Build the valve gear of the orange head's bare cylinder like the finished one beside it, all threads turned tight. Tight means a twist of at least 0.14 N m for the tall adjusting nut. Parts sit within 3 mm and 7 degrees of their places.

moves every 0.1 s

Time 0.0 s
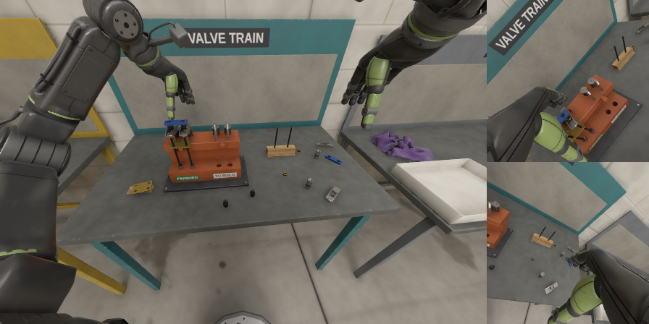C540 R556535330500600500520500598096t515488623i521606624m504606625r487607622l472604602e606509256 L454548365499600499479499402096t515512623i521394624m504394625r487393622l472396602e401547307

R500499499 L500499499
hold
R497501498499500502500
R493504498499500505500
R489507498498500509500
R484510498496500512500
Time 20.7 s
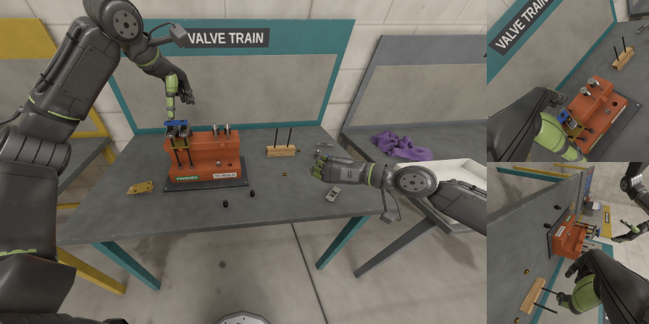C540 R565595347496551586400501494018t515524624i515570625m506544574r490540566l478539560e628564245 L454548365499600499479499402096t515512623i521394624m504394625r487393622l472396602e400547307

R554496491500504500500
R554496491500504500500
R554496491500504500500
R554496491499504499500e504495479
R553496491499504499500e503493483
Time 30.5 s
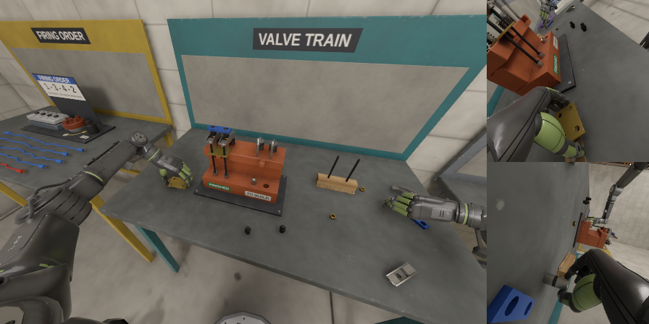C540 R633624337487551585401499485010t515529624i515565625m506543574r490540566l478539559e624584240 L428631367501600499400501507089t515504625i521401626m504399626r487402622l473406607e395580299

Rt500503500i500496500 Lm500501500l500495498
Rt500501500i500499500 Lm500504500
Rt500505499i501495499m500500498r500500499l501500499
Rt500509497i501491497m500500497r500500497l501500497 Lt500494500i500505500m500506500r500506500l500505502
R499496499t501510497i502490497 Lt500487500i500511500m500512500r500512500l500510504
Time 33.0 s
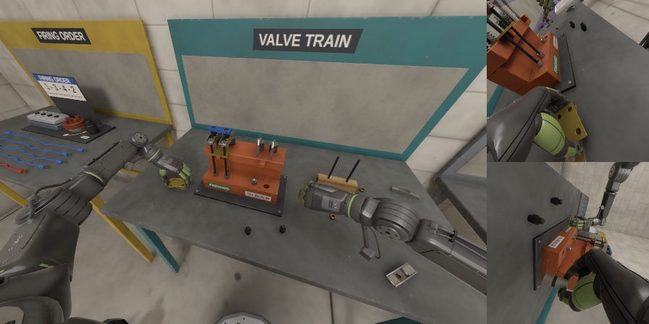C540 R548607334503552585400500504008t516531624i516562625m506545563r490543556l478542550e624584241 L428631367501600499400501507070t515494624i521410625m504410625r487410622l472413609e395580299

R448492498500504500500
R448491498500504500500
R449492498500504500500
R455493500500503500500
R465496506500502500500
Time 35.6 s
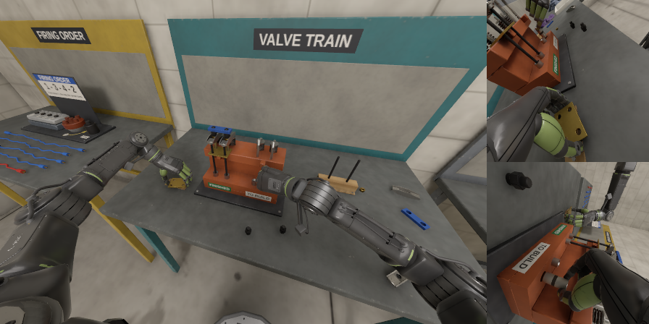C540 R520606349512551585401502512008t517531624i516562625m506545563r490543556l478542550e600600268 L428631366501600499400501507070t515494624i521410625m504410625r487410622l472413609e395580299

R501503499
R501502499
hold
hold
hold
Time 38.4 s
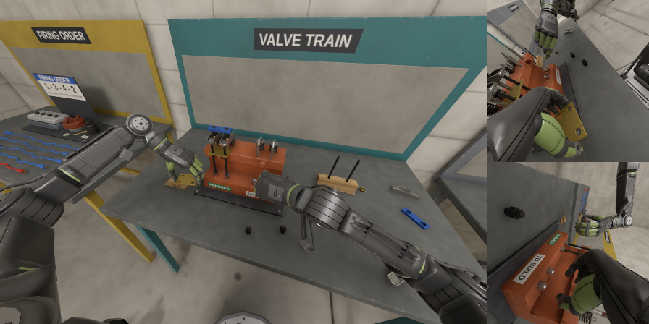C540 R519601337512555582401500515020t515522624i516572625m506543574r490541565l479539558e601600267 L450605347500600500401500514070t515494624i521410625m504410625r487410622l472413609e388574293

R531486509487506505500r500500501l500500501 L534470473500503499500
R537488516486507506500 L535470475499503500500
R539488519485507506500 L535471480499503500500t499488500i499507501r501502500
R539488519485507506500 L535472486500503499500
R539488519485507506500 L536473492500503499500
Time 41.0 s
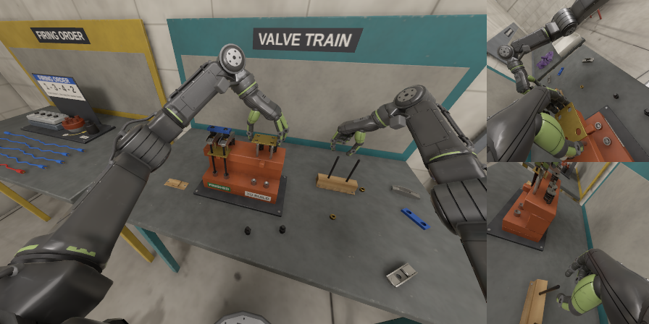C540 R588590368501600498420502560020t515522624i516572625m506544574r490541565l479539559e595559286 L515568354501600499405501532070t515494624i521410626m504410625r487410622l472413609e443554321

R497499498 L498499499
L497499499
hold
hold
hold
L500500498501501500500
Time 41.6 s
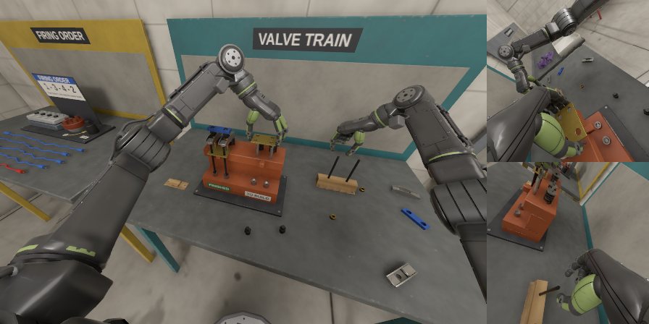C540 R588590368501600498420502560020t515522624i516572625m506544574r490541565l479539559e595559286 L514569354501600499405501532070t515494624i521410626m504410625r487410622l472413609e442554321

L500503498501502499500
L499503498
L498502498
L499501498
L499502499
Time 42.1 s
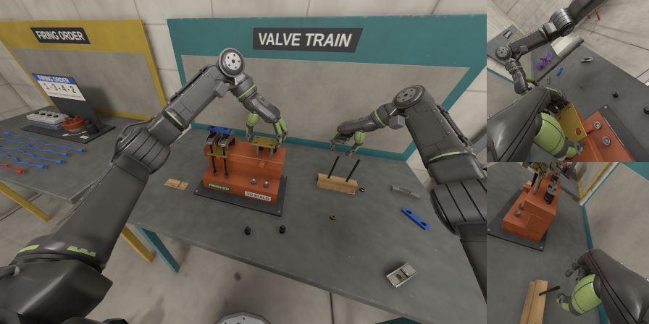C540 R588590368501600498420502560020t515522624i516572625m506544574r490541565l479539559e595559286 L514570354502600500406502534070t515494624i521410626m504410625r487410622l472413609e442555321

L499503499
L499504499
hold
hold
hold
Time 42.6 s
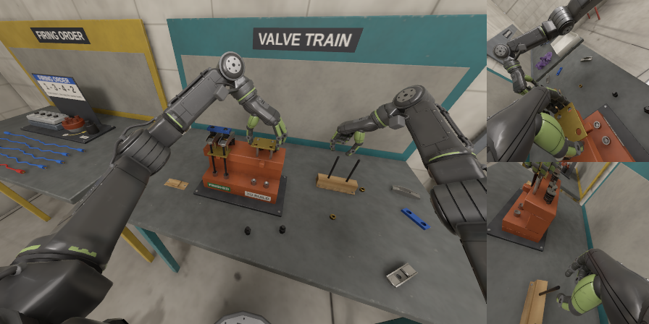C540 R588590368501600498420502560020t515522624i516572625m506544574r490541565l479539559e595559286 L514572354502600500406502534070t515495624i521410626m504410625r487410621l472413609e441556321

R499505497t500504500i499495500 L498504499
R500511496 L498511499499500501500
R500514497i499495500 L498515499
R500513498t500503501i500494500 L499516499
R499510498t500503500i501494500 L498515499
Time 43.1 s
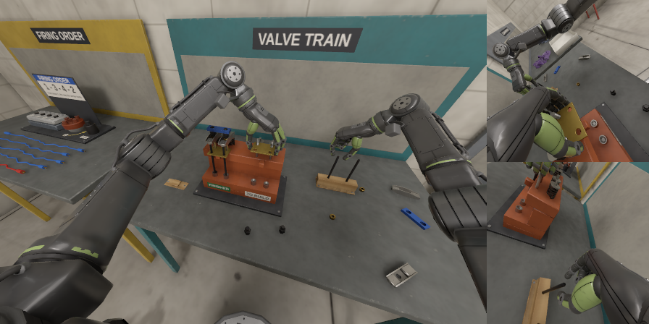C540 R588596368501600498420502560014t515526624i515566626m506544574r490541565l479539559e596563285 L514578354501600499406501534070t515494624i521410626m504410625r487410621l472413609e441560321

R498506498t500504500i501494500 L498515499e496507499
Rt500505500i501494500 L499515499
Ri500494500 L499514499
Rt500504500i500494500 L498510499
Rt500505500i501494500 L498506499
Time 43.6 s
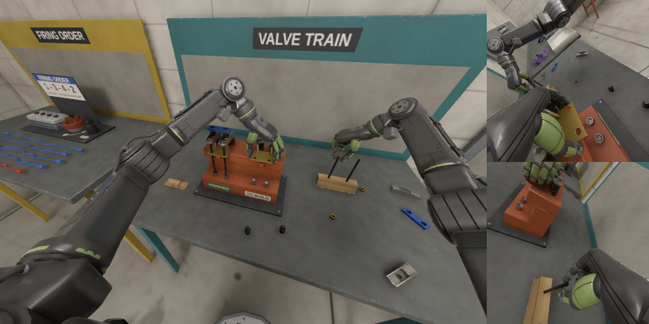C540 R588597368501600498420502560003t515532625i516557626m506544574r490541565l479539559e597565285 L514586354501600499406501534070t515494624i521410626m504410625r487410621l472413609e439564321

Rt500505500i501494500
Rt500505500i501495499
Rt500503499
Rt501508497i501492497m500500498r500500499l500501499
Rt501514495i501491496m500500497r500500497l501500497 Lt500491500i501505500m500503500
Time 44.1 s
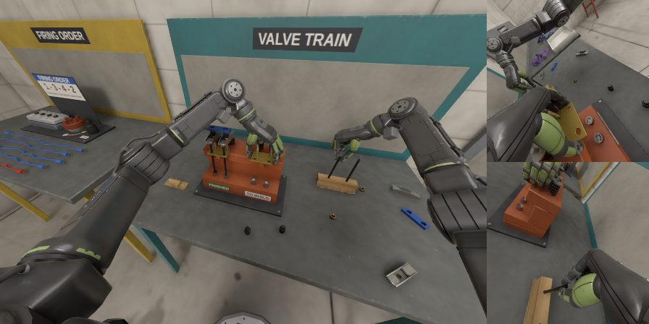C540 R588597368501600498420502560000t515533625i517551625m506544574r490541565l479539559e596564285 L514587354501600499406501534070t515494624i521409626m504409625r487410621l472413609e439564321

Rt502515495m500500497 Lt500497500i500502500m500501500r500501500
Rm500500497r500500497l501500497 L499497499t500501500i500499500m500499500r500499500l500499500
Rt502513496m500500497r500500497l501500497 L499494498t500503500i499497500m500497500r500497500l500497500
Rm500500497 L499489498t500505500i500495500m500495500r500495500l500495499
Rm500500497r500500497l500500498 L499481498t500509500i500493500m500494500r500493500l500491497
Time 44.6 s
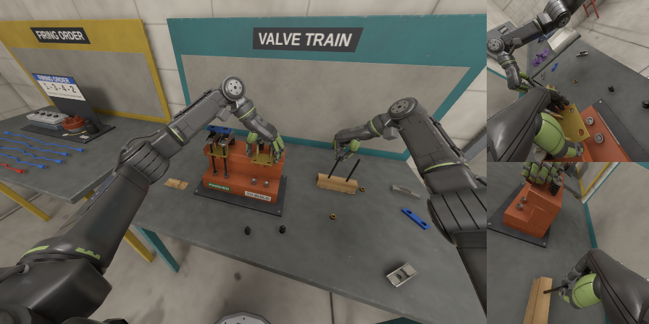C540 R588597368501600498420502560000t515533625i517550625m506544569r490541561l480539555e597564285 L514585354501600499406501534076t515497624i521406625m504406626r487407622l472410609e439563321

L499474499t500507500i500497500m500496500
Ri501493497m500500497r500501497l500501498 L500469499t500504500m500499500l500495498
L500467498l500498499
Rt503514496i501494497m500500497 L499471495r501500500
Rm500501498r499501498l500501499 L497479491
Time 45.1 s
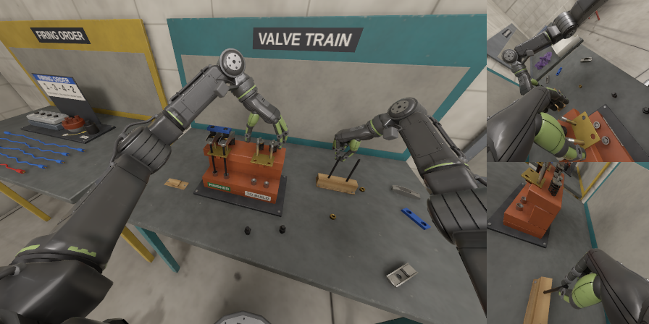C540 R588597368501600498420502560000t515533625i517550625m506544565r490541557l479540552e596565285 L514569354501600499406501533086t515504624i521403626m504403626r487402622l472404606e442554321

L493499480500499500500
L489520469500497500500e469523497
Rm500501499r500501499l500501499 L487533462500497501500e463528494
L486535460500497501500
L487534461500497500500
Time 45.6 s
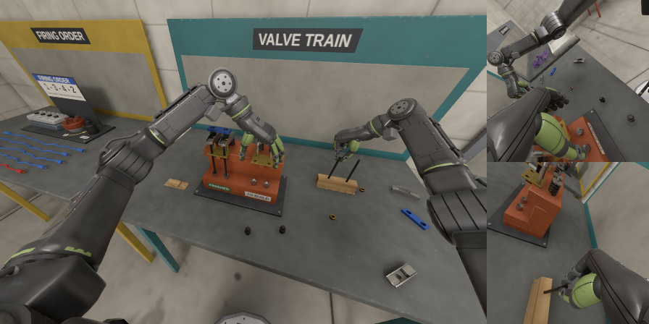C540 R588598368501600498420502560000t515533625i517550625m506545563r490542556l478542551e597565285 L509580338500600500404500529086t515504625i521403626m504403626r488402622l472404607e428565319

L488534461500497500500
L488534461500497501500
L488534462499497501500
L489534465499498500500
L490533470500498500500
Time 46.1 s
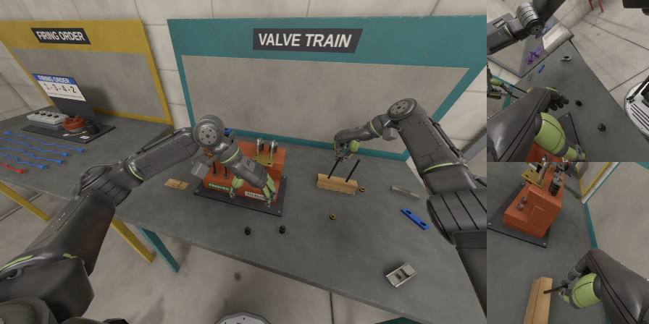C540 R588598368501600498420502560000t515533625i517550625m506545563r490543556l478542551e597565285 L503599318499600500403499524086t515504625i521403626m504403626r488402622l472404607e413578311

L494528482
L498521493
R500499499 L500511499
hold
hold
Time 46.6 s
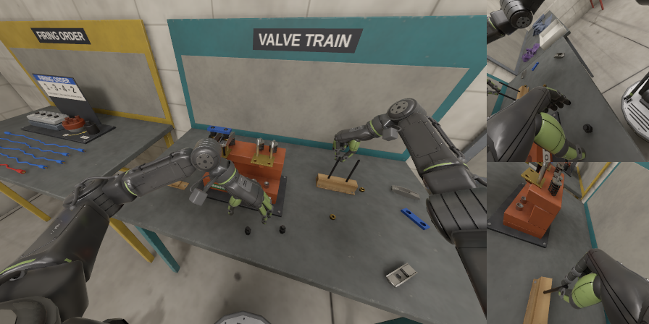C540 R588598368501600498420502560000t515533625i517550625m506545563r490543556l478542551e596565285 L501608314499600500403499523086t515504625i521403626m504403626r488402622l472404607e409582308

hold
Rt504514495i501495497 L499499499
Li501499500m500499500r500502500
Lt500503500i502496500m501497500r500518498l501506502
Lt500506499i502493499m502494500r501547482l504534501
Lt500508499i502493499m502492500r502554457l507555480
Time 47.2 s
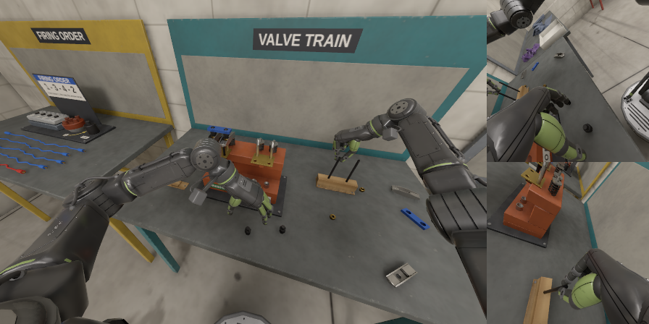C540 R588598368501600498420502560000t516533624i517550625m506545563r490543556l478542551e596565285 L501608314499600500403499523092t515507624i522399625m505400626r488423619l474415610e409582308

Lm502493500r502538451l505548456
Ll503523455
Lr501501484l500502471
Ll499497491
R499498498 Lt500490501i500505501m500506499r500499496l500499496
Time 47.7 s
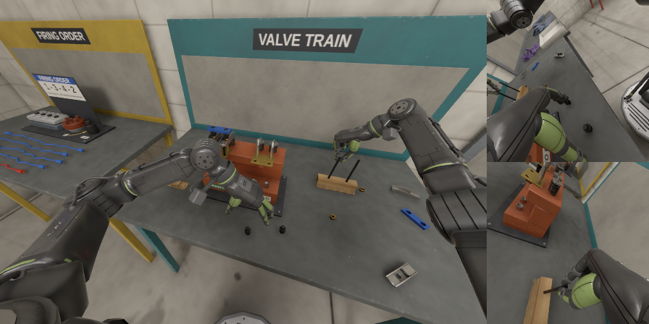C540 R588598368501600498420502560000t516533624i517550625m506545563r490543556l478542551e597565285 L501608314499600500403499523096t515512623i523395624m507394626r490460568l478461562e409582308

R499495498 L500504499t500487502i500512501m500512500
R500490498 L500511499t500485501i500513501
R499483499 L500520499t500488500i500511500m500512500
R498477499 L499526499t500490500i500510500m500512500
R498472498 L499523499t500488500i500510500m500512500
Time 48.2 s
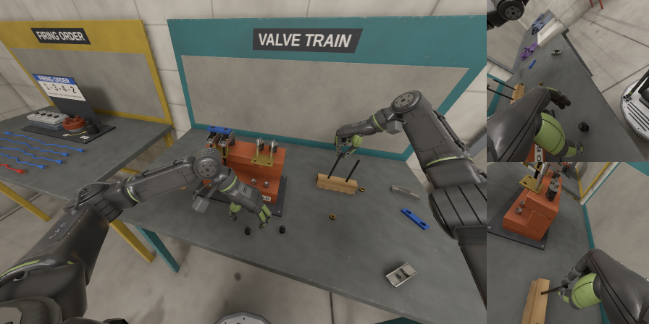C540 R588592368501600498420502560000t516533624i517550625m506545563r490543556l478542551e596561286 L501617314499600500403499523068t515493625i523411626m507410625r490460566l479461560e408586306

R494471497500499500500 L499515499t500494500i500511500m500512500e498505497
R480470492500498500500 L500506499t500496500i500504500m500505500e499500500
R465469487500497500500 L500501499t500498500i500504500m500505500
R457470485500496500500 Lt500497500
R455470485500496500500 Li500503499m500503499l500500499
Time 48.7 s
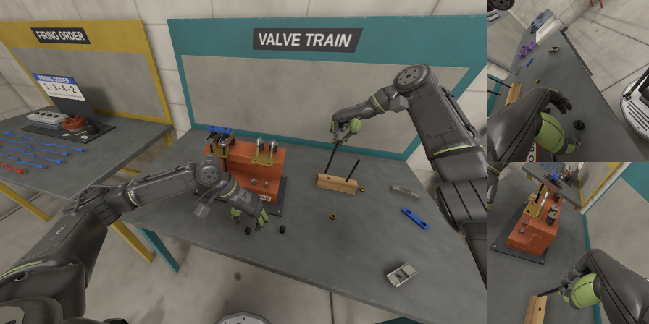C540 R575576364501600498417502556000t516533624i517550625m506545563r490543556l478542551e596558286 L501620314499600500403499523049t515486625i523421626m507422625r490460566l479461560e408587305

R455470485500496500500t501513496i501496498e495494503 Li500501500m500501500
R455470485500495501500t500508498i500498499e491491505
R455469484500495501500t500507498i500499499m500499502r500500502l500499502e489488506 Lm500499500
R455469484500496501500t501508498m500499503e485487509
R456470485499496500500m500499503r500499503l501499502
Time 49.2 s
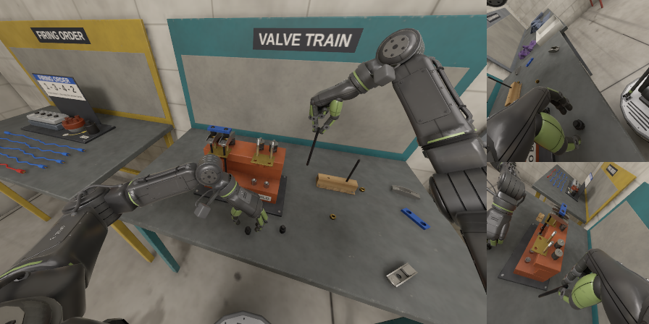C540 R551560357501600499413502550000t516533624i517551625m506545564r490542557l478541552e591553289 L501621314499600500403499523047t515484625i523422626m506422625r490460566l478461559e408587305

R456470485500496500500l501500502
R455470485500496501500
R455470485500496501500e479478506
R456473487500496500500e482469502
R456478491500496500500e478471502
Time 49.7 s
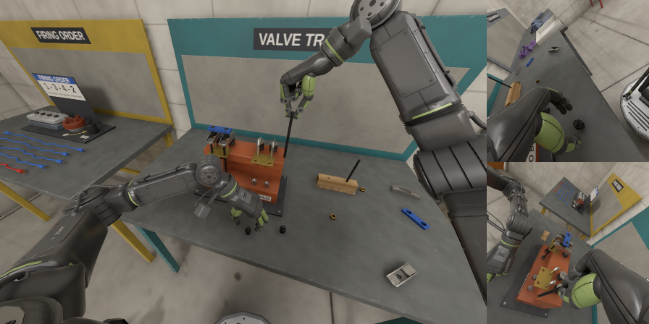C540 R527545350502600498410502543000t516533624i517551625m506544566r490542559l479541554e581541292 L502621314499600500403499523047t515484625i523422626m507422625r490460566l478461559e408587305

R456490500500496501500e470483506
R458505510500496501500e466493508
R469515512500497500500e473502507
R481518508500498500500t501509498m500500501
R493516503t501510497
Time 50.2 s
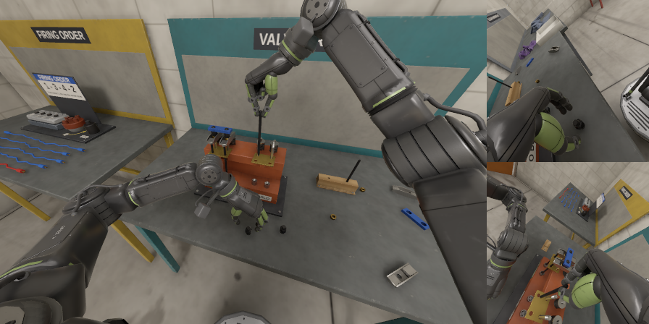C540 R508548353502600498407503537000t516533624i517551625m506544566r490542559l479541554e567538296 L502621314499600500403499523047t515484625i523422626m507422625r490460566l478461559e409587305

R499511499l500500499
R502506497m500500499r500500499
hold
hold
hold
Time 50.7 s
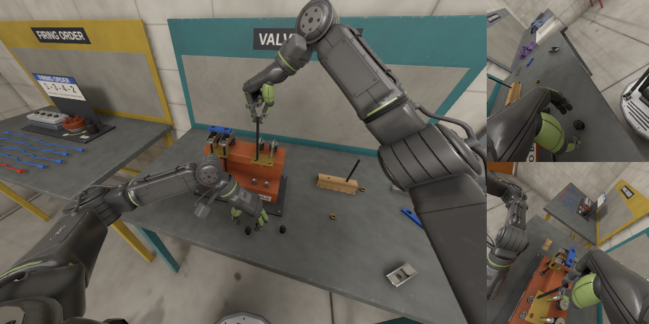C540 R508551354501600498407502537000t515534624i517552626m506544566r490542558l478541553e568541296 L502620314499600500403499523047t515484625i523422626m507422625r490460566l478461559e408587305

hold
hold
R503498499 L502499499
hold
hold
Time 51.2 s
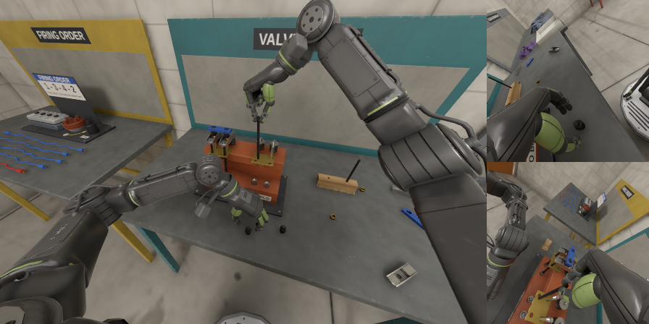C540 R508551354501600498407502537000t515534624i517552626m506544566r490542558l478541553e568541296 L502621314499600500403499523047t515484625i523422626m507422625r490460566l478461559e409587305

L501499499
hold
hold
R502500498502500503500
R503502498504500506500
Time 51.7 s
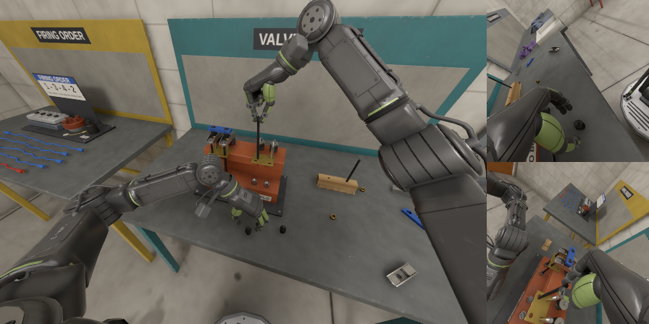C540 R508551354500600499407500537000t515534624i517552626m506544566r490542558l478541553e569542296 L502621314499600500403499523047t515484625i523422626m507422625r490460566l478461559e409587305

R503502498503500505500
R502501498
R500501499
R500502499
R500504498
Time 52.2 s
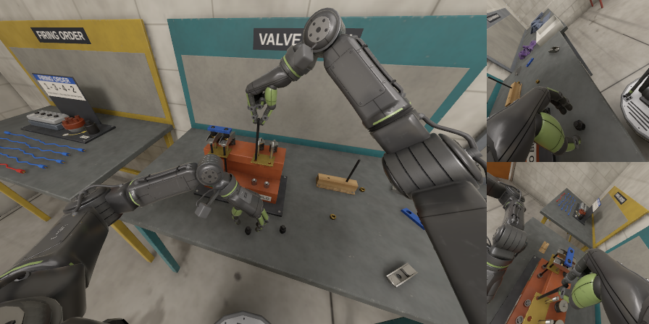C540 R508553354496600501407495537000t515534624i517552626m506544566r490542558l478541553e572545296 L502620314499600500403499523047t515484625i523422626m507422625r490460566l478461559e409587305

R501504498
R501503498
hold
hold
hold
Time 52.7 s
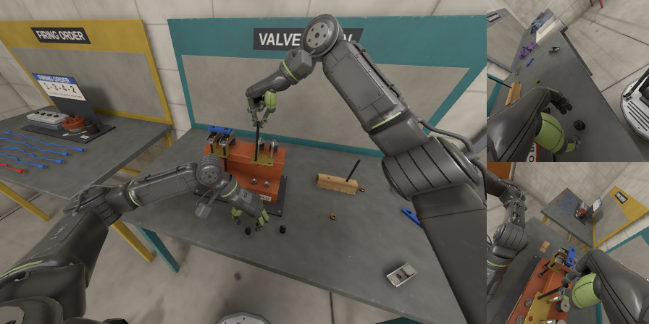C540 R508555354496600501407495537000t515534624i517552626m506544566r490542558l478541553e573547296 L502621314499600500403499523047t515484625i523422626m507422625r490460566l478461559e409587305

R502504498
R503511498
R502521499499500500500
R501528499
R501531498
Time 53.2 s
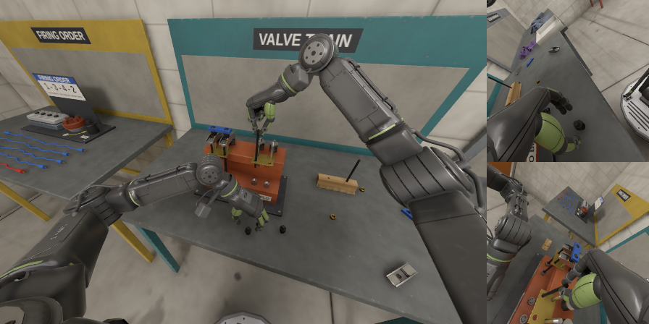C540 R509563354496600500407496537000t515534624i517552626m506544566r490542558l478541553e575553296 L502621314499600500403499523047t515484625i523422626m507422625r490460566l478461559e409587305

R501532499
R501531499e508518497
R501530499
R501519498
R501509498
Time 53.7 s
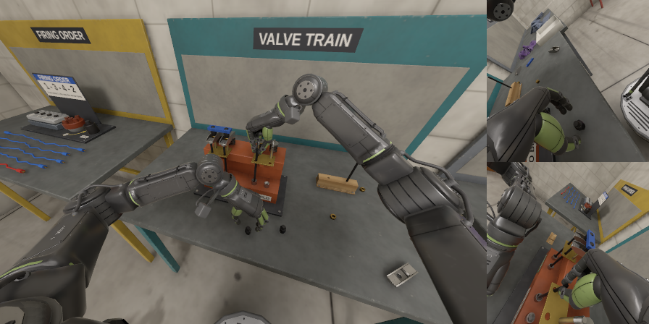C540 R509579353496600500407496537000t515534624i517552626m506544566r490542558l478541553e579562295 L502620314499600500403499523047t515484625i523422626m507422625r490460566l478461559e409587305

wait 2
Rt502510497i501496498
Rm500500499r500501499l500500499
Rt501507498i500497499
Rt500502500i500499500r499500500l501500500
R501498499t500499500i500501500m500500501r500499501l500500501
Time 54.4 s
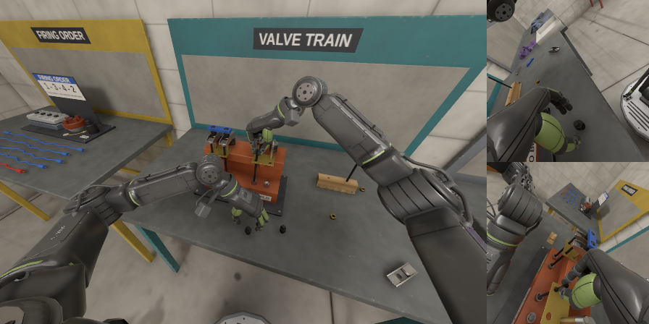C540 R509580354496600500407496537000t515534624i517552626m506544565r490542558l478541552e579563295 L502620314499600500403499523047t515484625i523422626m507422625r490460566l478461559e409587305

R501496499t500497500i499504501m500500501
R500492499t500495500i499505501
R500485498t500484499i498524500m500499504r500500502l501499502
R500479498t500485500i498521499m500500506r500500504l501499504
R500475498t500493500i499515498m500500506l500500503
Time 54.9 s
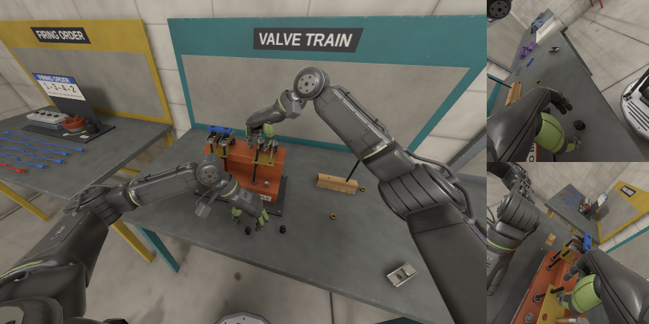C540 R509574353496600500407496537021t515520624i515568627m506544569r490541560l479540555e578559295 L502620314499600500403499523047t515484625i523422626m507422625r490460566l478461559e409587305

R502474499t500502500i500504499m500500505r500500503l500500503
R515478500500501500500m500500502r500500502
R531481502500503500500i500499500m500500502r500500502l500500502
R545485503500504499500r500500502
R552490504500504499500i500499500l500500501
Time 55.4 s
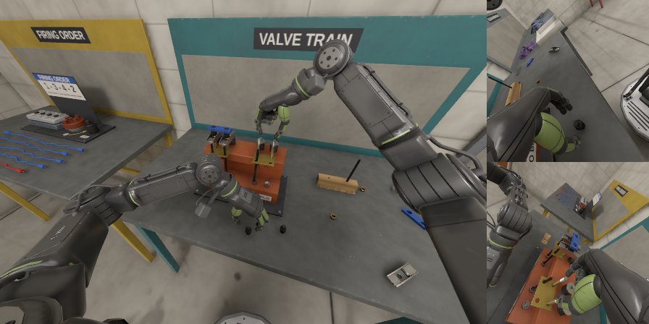C540 R520563355496600501409496540021t515522624i515572625m507544574r490541564l478540558e582553294 L502620314499600500403499523047t515484625i523422626m507422625r490460566l478461559e409587305

R553498504500504499500r500499501
R552506504500504499500r500499501
R552511504499504499500l501499501e524503487
R553513504499504499500
R553513504500504499500
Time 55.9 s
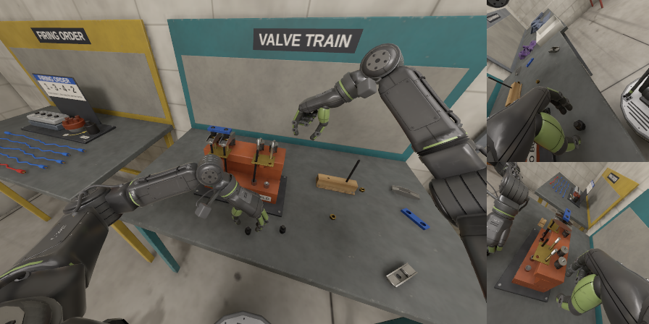C540 R549567358497600500412498547021t515522624i515572626m507544574r490540566l479539560e595555287 L502621314499600500403499523047t515484625i523422626m507422625r490460566l478461559e408587305

R551515504500504499500 L500500499
R551514504499504499500
R552514504499504498500
R552514504500504498500
R552514504500504499500
